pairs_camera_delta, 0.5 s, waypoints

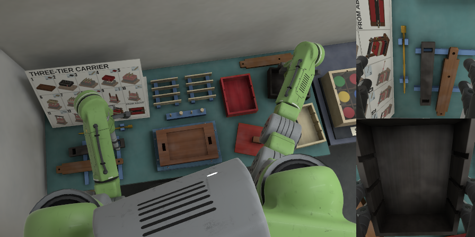R 428 -142 1283, 1 27 96, -5 96 -27, 116, tips 18 -68 147, 18 64 148, -18 64 148, -18 -66 147. L -239 35 1122, 0 26 96, 15 95 -26, 126, tips 18 74 147, 18 -74 147, -18 -74 147, -18 74 147. Base. Camera 1235, -1 -26 -96

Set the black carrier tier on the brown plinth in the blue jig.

R: position x=-16 y=-7 z=-58 rotation rx=+0.1 ry=-0.2 rz=-0.4 grip=-15 thumb thumb_x=+0 thumb_y=+18 thumb_z=+4 index index_x=+0 index_y=-38 index_z=+1 middle middle_x=+0 middle_y=-38 middle_z=+1 ring ring_x=+0 ring_y=+40 ring_z=+2 | L: position x=+0 y=+0 z=+0 index index_x=+0 index_y=+0 index_z=+0 middle middle_x=+0 middle_y=+0 middle_z=+0 | base forward=+0 left=+0 turn_left=+0.0
